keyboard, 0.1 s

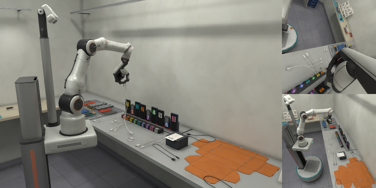R -136 361 1848, 36 92 17, -90 30 33, 0, tips 24 57 155, 27 75 157, 9 64 89, -15 61 79, -31 60 72. Base. Camera 1538, 0 24 97, 100 1 0

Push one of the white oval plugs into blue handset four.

> r22 i3 e3 j1
